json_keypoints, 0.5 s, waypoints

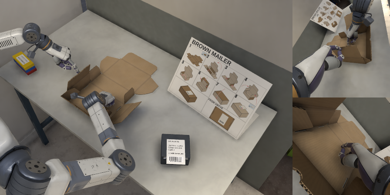R 567 40 6, 1 3 -100, 94 35 2, 0, tips 32 78 94, 29 114 120, 6 40 64, -10 38 59, -22 38 54. L 545 246 163, 1 0 -100, -57 82 0, 0, tips 32 -78 94, 30 -111 121, 5 -40 64, -10 -38 59, -22 -37 55. Base. Camera -1 -675 1219, 48 38 -79, 63 -78 0
{"right": {"points": [565.1, 35.7, 126.2, 557.2, 36.0, 6.1, 575.9, 43.0, 6.5], "thumb": [32.2, 77.8, 94.2], "index": [29.3, 114.1, 119.8], "middle": [5.7, 40.1, 63.9], "ring": [-9.5, 37.7, 58.6], "little": [-21.9, 37.8, 54.3]}, "left": {"points": [544.3, 246.3, 282.9, 539.2, 254.6, 162.9, 550.7, 238.2, 163.0], "thumb": [32.4, -77.9, 94.2], "index": [30.3, -111.1, 120.9], "middle": [5.2, -40.2, 63.7], "ring": [-10.0, -37.7, 58.9], "little": [-22.1, -37.4, 54.8]}, "base": [0.0, 0.0, 0.000]}

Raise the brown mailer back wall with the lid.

{"right": {"points": [568.6, 37.5, 99.9, 549.6, 30.8, -18.8, 568.2, 38.0, -20.5], "thumb": [33.1, 77.8, 94.1], "index": [26.5, 78.5, 126.7], "ring": [-9.6, 37.7, 58.5], "little": [-21.5, 37.3, 55.1]}, "left": {"points": [632.0, 243.1, 305.2, 628.8, 253.4, 185.3, 635.7, 234.7, 185.2], "thumb": [32.2, -78.5, 95.1], "index": [28.7, -110.2, 121.6], "middle": [5.2, -39.9, 63.7], "ring": [-10.0, -37.3, 59.3], "little": [-22.0, -37.4, 54.8]}}
